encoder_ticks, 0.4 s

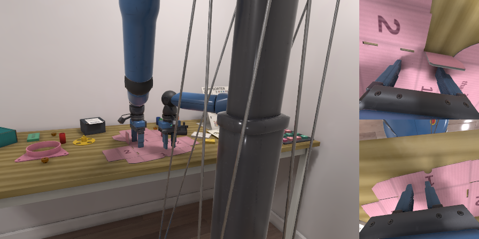R joints -34 -2 92 -1 -90 37, 359 -29 824, 1 -2 -100, 5 100 -2, 30. L joints -18 25 51 0 -76 -72, 536 64 795, 0 0 -100, 100 0 0, 84. Torso joints 782. Base. Camera -452 419 1194, 82 -51 -25, -52 -86 3
1660,2020,3100,2038,1019,2468,30,1840,2330,2623,2047,1188,1231,84,782,0,0,2048

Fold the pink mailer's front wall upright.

1514,2019,3069,2045,1046,2630,30,1839,2341,2578,2050,1220,1232,84,781,0,0,2048
